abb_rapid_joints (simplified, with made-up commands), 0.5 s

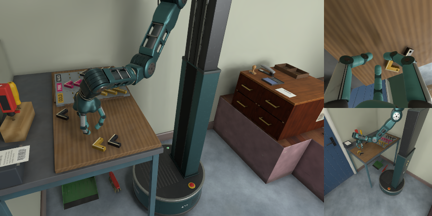R joints -35 35 69 -42 -104 -96, 515 220 930, 0 0 -100, -51 86 0, 32, tips 0 -24 152, 21 12 152, -21 12 152. Torso joints 751. Base. Camera 559 945 1487, -37 -75 -55, -91 40 6
MoveAbsJ [-35.2,35.3,69.5,-41.6,-104.4,-96.1], v10, fine, tool0;
g_MoveTo 31.9;
Set_thumb [0.0,-24.2,152.0];
Set_index [20.9,12.1,152.2];
Set_middle [-21.2,12.2,152.1];
Set_torso [750.9];
Set_base [0.0,0.0,0.0];

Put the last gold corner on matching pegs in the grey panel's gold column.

MoveAbsJ [-41.4,42.6,54.3,-40.1,-102.5,-85.7], v150, fine, tool0;
g_MoveTo 32.4;
Set_thumb [0.0,-23.5,151.9];
Set_index [21.6,12.1,152.3];
Set_middle [-21.3,12.1,152.0];
